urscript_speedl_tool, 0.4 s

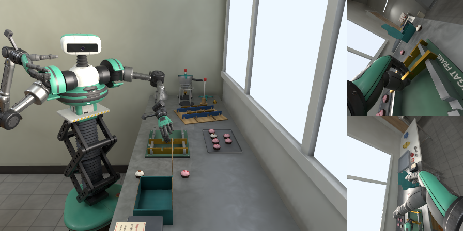R -502 164 1064, 100 4 8, 5 40 -92, 96, tips 15 -12 123, 21 106 124, 4 106 125, -13 107 122, -28 104 102. L -34 616 1283, 36 88 -31, 1 33 94, 5, tips 15 -35 124, 24 -55 125, 7 -55 125, -10 -43 56, -22 -42 51. Base. Camera 660, 0 35 94, 100 0 0

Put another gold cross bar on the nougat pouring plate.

speedl(in_tool([0.000, 0.000, 0.000, 0.00, 0.00, 0.00]), a=5) # right
rq_move(0) # right
set_thumb([0.000, 0.000, 0.000]) # right
set_index([0.000, 0.000, 0.000]) # right
set_middle([0.000, 0.000, 0.000]) # right
set_ring([0.000, 0.000, 0.000]) # right
set_little([0.000, 0.000, 0.000]) # right
speedl(in_tool([0.004, 0.001, 0.014, -0.38, -0.02, 0.14]), a=5) # left
rq_move(255) # left
set_thumb([0.000, 0.000, 0.000]) # left
set_index([0.000, 0.000, 0.000]) # left
set_middle([0.000, 0.000, 0.000]) # left
set_ring([0.000, 0.000, 0.000]) # left
set_little([0.000, 0.000, 0.000]) # left
set_base([0.000, 0.000, 0.000])
